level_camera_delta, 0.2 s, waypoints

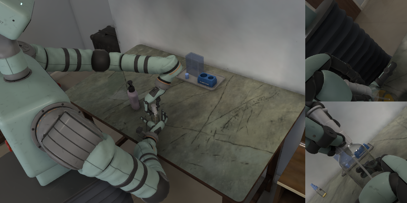R -114 812 880, -35 -2 94, 93 7 35, 81, tips 13 -10 103, 18 89 104, 3 90 105. L -99 741 831, 0 100 0, 85 0 53, 15, tips 14 -23 105, 18 -51 105, 4 -50 105. Base. Camera 887, -9 64 76, 99 14 0

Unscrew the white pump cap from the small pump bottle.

R500500500500500500500t501504501i500498501m500493500 L500500500500500500486t500487496i500506498m500506497 B500500500
